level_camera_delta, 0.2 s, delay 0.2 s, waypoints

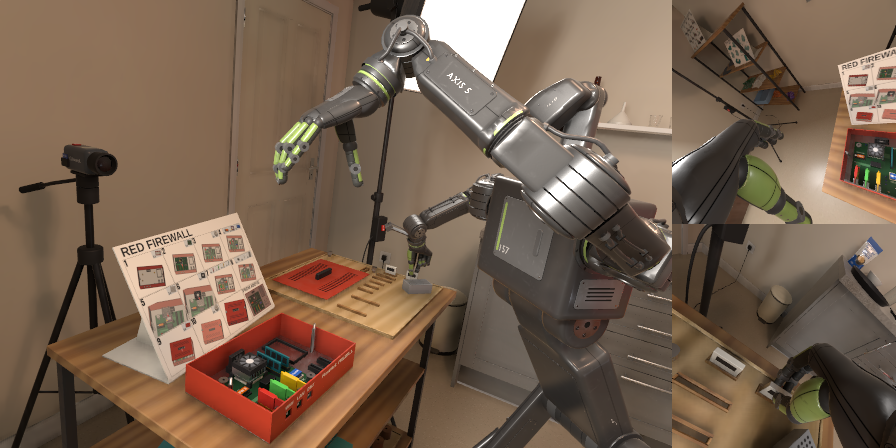R 342 523 1433, -1 100 -1, 52 2 86, 3, tips 15 40 123, 24 57 125, 6 57 124, -10 40 63, -21 39 57. L -14 90 618, 0 100 0, 97 0 23, 96, tips 15 12 123, 21 -106 124, 4 -106 125, -13 -107 122, -28 -104 102. Base. Camera 568, 3 25 97, 99 -11 0

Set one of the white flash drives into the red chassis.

R501482500500499500497t502522490i497487495m499489495r500500495l501501497 L500500499500500500500 B500500500
